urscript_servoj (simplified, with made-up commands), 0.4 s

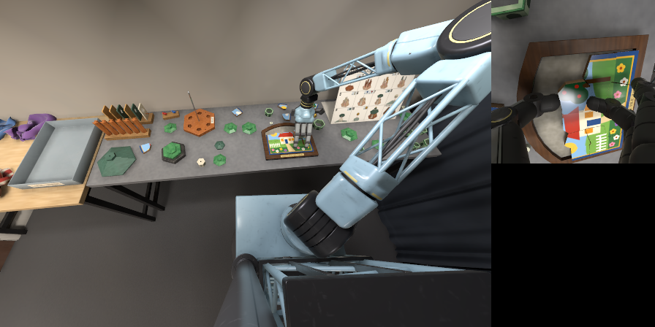R joints 49 47 49 116 -47 53 -147, 582 -119 43, -19 -2 -98, -98 7 18, 39, tips 0 -32 158, 30 101 174, 0 31 161, -30 101 173. Torso joints 473. Base. Head -2 63. Camera 3 201 804, 45 -1 -89, -3 -100 0
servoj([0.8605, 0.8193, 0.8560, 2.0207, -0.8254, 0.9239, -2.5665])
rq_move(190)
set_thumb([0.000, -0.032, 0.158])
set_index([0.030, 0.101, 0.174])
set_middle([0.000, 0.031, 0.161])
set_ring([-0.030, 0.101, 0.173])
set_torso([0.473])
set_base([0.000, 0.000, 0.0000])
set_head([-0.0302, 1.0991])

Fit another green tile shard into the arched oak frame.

servoj([0.8668, 0.8306, 0.8584, 2.0164, -0.8201, 0.9238, -2.5784])
rq_move(214)
set_thumb([0.000, -0.028, 0.156])
set_middle([0.000, 0.026, 0.158])
set_ring([-0.030, 0.101, 0.174])
set_base([0.000, 0.000, 0.0001])
set_head([-0.0280, 1.0992])
